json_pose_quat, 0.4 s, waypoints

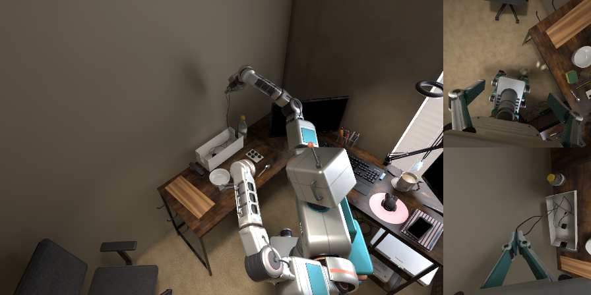R 526 -794 527, 48 -45 -75, -55 51 -66, 2. L 419 -11 425, 0 0 -100, 0 -100 0, 144. Camera 412 604 1462, 9 -69 -72, -100 -7 -6
{"right": {"position": [0.526, -0.794, 0.527], "rotation": [0.138, -0.372, 0.859, -0.323], "gripper": 0.002}, "left": {"position": [0.419, -0.011, 0.425], "rotation": [0.000, 1.000, 0.001, 0.001], "gripper": 0.144}}

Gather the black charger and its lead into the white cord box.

{"right": {"position": [0.594, -0.718, 0.394], "rotation": [0.122, -0.419, 0.861, -0.261], "gripper": 0.000}}
